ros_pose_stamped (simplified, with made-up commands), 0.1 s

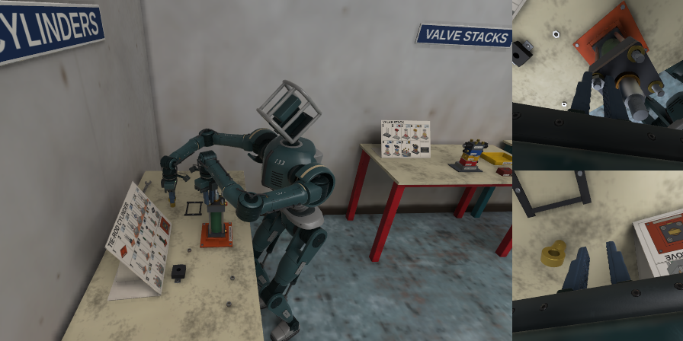R 516 -288 110, 0 0 -100, 37 93 0, 25. L 406 -44 226, 0 0 -100, -95 -30 0, 17. Base. Camera 746 963 967, -43 -76 -48, -88 47 5
right_pose: {position: {x: 0.5165, y: -0.2881, z: 0.1101}, orientation: {x: -0.188, y: -0.982, z: -0.002, w: 0.002}}
right_gripper: {position: 0.0248}
left_pose: {position: {x: 0.4064, y: -0.0437, z: 0.2259}, orientation: {x: 0.807, y: -0.591, z: -0.001, w: 0.001}}
left_gripper: {position: 0.0165}
base: {forward: 0.0000, left: 0.0000, turn_left: 0.000}

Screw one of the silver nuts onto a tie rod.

right_pose: {position: {x: 0.5162, y: -0.2881, z: 0.1104}, orientation: {x: -0.188, y: -0.982, z: -0.002, w: 0.002}}
left_pose: {position: {x: 0.4051, y: -0.0435, z: 0.2260}, orientation: {x: 0.808, y: -0.589, z: -0.002, w: 0.001}}
left_gripper: {position: 0.0222}
